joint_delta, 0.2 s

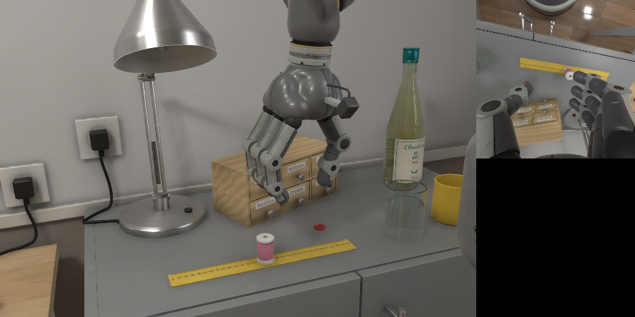R joints 5 32 17 119 -20 29 -85, 546 99 139, 9 8 -99, -14 99 6, 72, tips 0 -55 176, 30 40 178, 0 40 178, -30 40 178. Torso joints 837. Camera -70 375 392, 91 -27 -31, -30 -95 -4

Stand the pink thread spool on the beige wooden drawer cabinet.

R453537484496496443548486t500512500i500496500m500496500r500496500
